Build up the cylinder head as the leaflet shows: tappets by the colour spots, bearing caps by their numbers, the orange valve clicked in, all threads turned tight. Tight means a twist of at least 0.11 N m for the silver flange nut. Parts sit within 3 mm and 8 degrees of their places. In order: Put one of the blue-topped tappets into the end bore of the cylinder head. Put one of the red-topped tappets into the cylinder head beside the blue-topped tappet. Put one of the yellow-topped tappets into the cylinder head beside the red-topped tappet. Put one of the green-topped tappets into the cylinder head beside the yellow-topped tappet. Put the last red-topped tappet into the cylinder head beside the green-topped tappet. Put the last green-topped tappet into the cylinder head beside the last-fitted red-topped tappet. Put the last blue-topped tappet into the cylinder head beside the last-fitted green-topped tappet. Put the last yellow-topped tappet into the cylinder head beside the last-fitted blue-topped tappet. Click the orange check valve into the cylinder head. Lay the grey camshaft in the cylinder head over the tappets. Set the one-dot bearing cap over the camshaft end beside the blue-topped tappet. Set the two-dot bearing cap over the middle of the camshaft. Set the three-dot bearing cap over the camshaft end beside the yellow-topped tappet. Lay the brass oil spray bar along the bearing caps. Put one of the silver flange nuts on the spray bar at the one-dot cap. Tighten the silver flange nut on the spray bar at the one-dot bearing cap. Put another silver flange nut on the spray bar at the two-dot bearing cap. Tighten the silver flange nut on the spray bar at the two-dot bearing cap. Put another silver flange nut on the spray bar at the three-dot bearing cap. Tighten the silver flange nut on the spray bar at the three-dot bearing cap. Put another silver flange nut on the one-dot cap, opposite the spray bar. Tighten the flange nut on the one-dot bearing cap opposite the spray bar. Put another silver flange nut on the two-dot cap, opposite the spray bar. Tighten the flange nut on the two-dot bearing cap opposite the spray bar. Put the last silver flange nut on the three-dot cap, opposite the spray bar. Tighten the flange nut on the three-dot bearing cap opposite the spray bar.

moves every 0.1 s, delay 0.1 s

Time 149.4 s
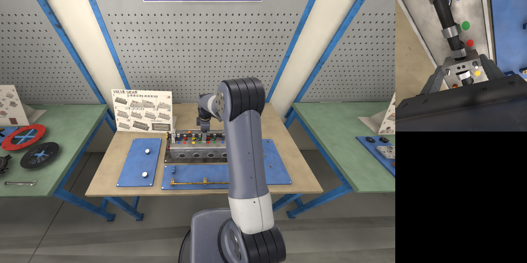C548 R508657388500600500502500400076e525549321 E500548

hold
hold
R501497499
R502487499
R506476500
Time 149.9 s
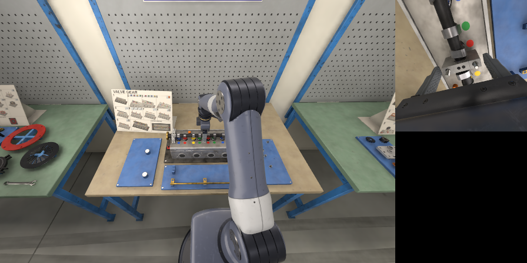C548 R509656388500600500502500400088e525549321 E500548

R521475500500498500500
R538480500500497500500
R550488500500497500500
R554496500500497500500
R555499501500496500500
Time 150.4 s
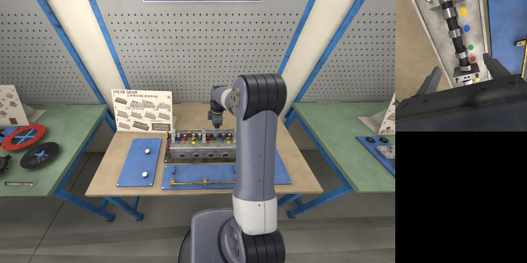C548 R526646388500600500506500400088e532544316 E500548

R555500501500496500500
R556500500500496500500
R555500500500496500500
R552505500501497500500
R549512500501497499500
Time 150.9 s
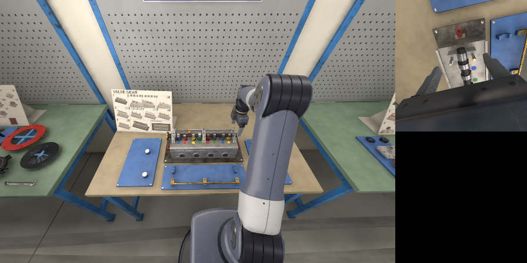C548 R556647389499600500514500401088e545545317 E500548

R545524500500497499500
R540535501500498500500
R537541500500498500500
R536540500500498499500
R535537500501498499500
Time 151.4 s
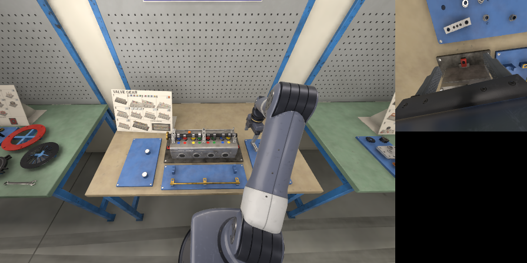C548 R580664390499600500519500402088e558554324 E500548

R533535500501498500500
R526528499500498500500
R518520499
R509509499
R502502499
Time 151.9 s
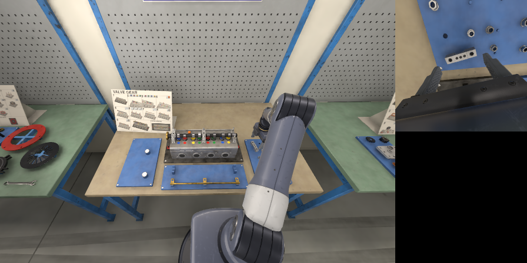C548 R594680390499600499522500402088e569567331 E500548

hold
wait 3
R498499499
hold
hold
hold
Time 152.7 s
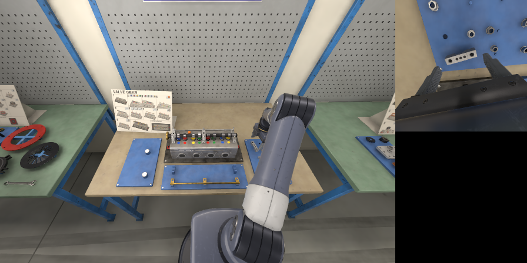C548 R594680390500600500522500402088e569567331 E500548

R500506499500499500500
R500513500
R500517500
R500516500
R500514499
